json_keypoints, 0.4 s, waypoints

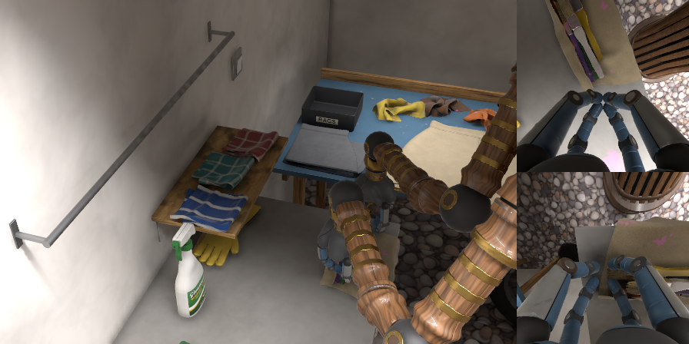R 444 -298 930, 0 0 -100, 72 70 -1, 30, tips 0 -22 179, 28 -1 180, -1 27 181, -25 0 179. L 466 1 1019, 0 -21 -98, -94 -33 7, 8, tips 0 14 179, 14 0 179, 0 -14 179, -14 0 179. Base. Camera 279 1205 2206, 26 -76 -59, -95 -32 -1
{"right": {"points": [444.5, -297.8, 1050.5, 426.1, -315.9, 930.6, 462.0, -280.8, 930.4], "thumb": [0.0, -22.2, 179.2], "index": [27.8, -1.3, 180.4], "middle": [-1.4, 27.5, 180.7], "ring": [-24.8, -0.3, 179.0]}, "left": {"points": [465.6, 26.3, 1136.0, 452.7, -3.5, 1019.6, 478.8, 5.7, 1017.7], "thumb": [0.0, 13.8, 178.7], "index": [13.9, 0.0, 178.9], "middle": [0.1, -13.5, 178.7], "ring": [-14.3, -0.1, 178.8]}, "base": [0.0, 0.0, 0.000]}

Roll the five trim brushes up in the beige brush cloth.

{"right": {"points": [444.4, -298.2, 1049.9, 432.1, -310.5, 930.0, 455.9, -287.2, 929.8], "thumb": [0.0, -14.9, 176.2], "index": [14.8, 0.3, 174.4], "middle": [0.3, 14.3, 174.5], "ring": [-15.3, -0.3, 175.0]}, "left": {"points": [465.7, 26.0, 1135.9, 452.8, -3.7, 1019.5, 478.9, 5.5, 1017.6], "thumb": [0.0, 13.5, 179.3], "index": [13.7, 0.0, 178.8], "middle": [0.1, -13.4, 178.7], "ring": [-13.9, -0.1, 178.6]}}
